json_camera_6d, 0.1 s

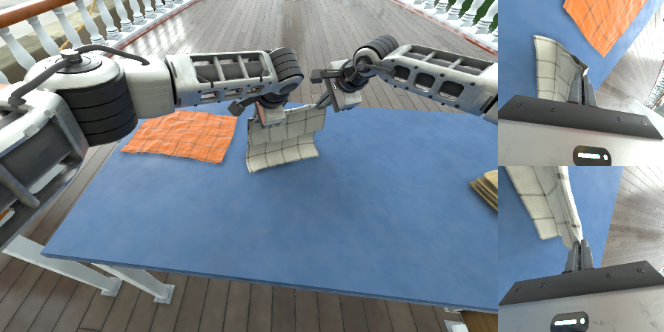R 211 -180 617, -17 16 97, -26 -96 11, 3. L 24 -132 578, -17 16 97, -26 -96 11, 2. Base. Head -3 50. Camera 1335, 0 -64 -77
{"right": {"position": [0.211, -0.180, 0.617], "rotation": [-0.952, 0.233, -0.200, -0.259, -0.959, 0.112], "gripper": 0.003}, "left": {"position": [0.024, -0.132, 0.578], "rotation": [-0.950, 0.237, -0.205, -0.263, -0.958, 0.113], "gripper": 0.002}, "base": [0.000, 0.000, 0.000], "head": [-0.052, 0.873]}

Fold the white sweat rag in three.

{"right": {"position": [0.207, -0.181, 0.634], "rotation": [-0.952, 0.233, -0.201, -0.251, -0.965, 0.072], "gripper": 0.006}, "left": {"position": [0.020, -0.133, 0.595], "rotation": [-0.950, 0.235, -0.207, -0.255, -0.964, 0.076], "gripper": 0.000}, "base": [0.000, 0.000, 0.000], "head": [-0.053, 0.874]}
